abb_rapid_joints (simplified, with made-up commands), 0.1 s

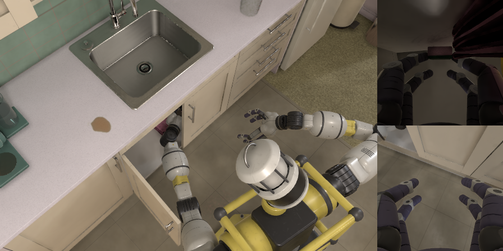R joints 22 70 -27 135 -126 53 -73, 641 -345 212, 54 41 -74, 61 -79 0, 125, tips 29 -75 235, 29 75 235, -29 75 235, -29 -75 234. L joints 49 -13 -11 47 -119 40 9, 1028 -163 75, 55 -77 -33, 83 53 14, 63, tips 29 44 234, 29 -44 234, -29 -35 232, -29 35 232. Torso joints 184. Camera 18 533 2141, 38 -27 -89, -54 -84 2
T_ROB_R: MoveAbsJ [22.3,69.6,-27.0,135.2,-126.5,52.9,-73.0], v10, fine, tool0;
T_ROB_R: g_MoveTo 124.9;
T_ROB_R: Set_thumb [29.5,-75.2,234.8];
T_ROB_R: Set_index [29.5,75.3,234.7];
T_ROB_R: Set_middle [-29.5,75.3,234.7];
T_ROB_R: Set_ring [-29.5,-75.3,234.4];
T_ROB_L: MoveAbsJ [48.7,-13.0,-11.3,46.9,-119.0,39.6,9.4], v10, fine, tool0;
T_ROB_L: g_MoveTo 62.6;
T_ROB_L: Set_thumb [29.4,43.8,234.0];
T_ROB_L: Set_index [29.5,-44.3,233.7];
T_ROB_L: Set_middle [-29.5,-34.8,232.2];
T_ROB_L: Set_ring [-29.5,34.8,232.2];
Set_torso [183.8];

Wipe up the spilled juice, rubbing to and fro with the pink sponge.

T_ROB_R: MoveAbsJ [22.3,69.7,-26.9,135.2,-126.4,52.9,-72.9], v10, fine, tool0;
T_ROB_R: g_MoveTo 125.0;
T_ROB_R: Set_thumb [29.5,-75.8,234.8];
T_ROB_R: Set_index [29.5,74.9,234.4];
T_ROB_R: Set_middle [-29.5,74.9,234.4];
T_ROB_R: Set_ring [-29.5,-75.6,234.4];
T_ROB_L: MoveAbsJ [46.3,-12.6,-11.5,51.0,-120.1,34.8,12.4], v200, fine, tool0;
T_ROB_L: g_MoveTo 47.7;
T_ROB_L: Set_thumb [29.4,41.8,234.0];
T_ROB_L: Set_index [29.5,-41.3,233.7];
T_ROB_L: Set_middle [-29.5,-41.8,234.2];
T_ROB_L: Set_ring [-29.5,41.8,234.2];
